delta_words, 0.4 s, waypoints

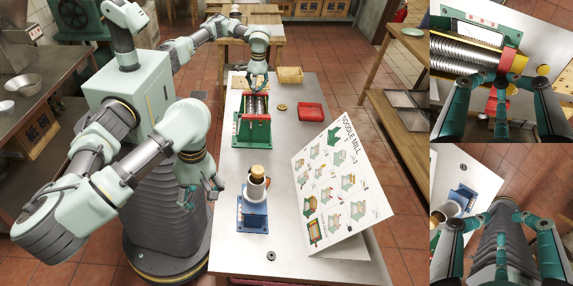R -57 541 380, 0 100 0, -100 0 4, 42, tips 0 -29 146, 25 15 147, -25 15 146. L 169 671 1062, 0 100 0, -66 0 76, 22, tips 0 18 146, 17 -10 146, -17 -10 146. Base. Camera 853, -2 69 72, 100 3 0

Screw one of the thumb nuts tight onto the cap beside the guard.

R right 0 close 1t500499500i500500500m500500500 L down 2 near 1 tipaway 1 cw 12 close 15t500483491i482510490m523516485 B500500500
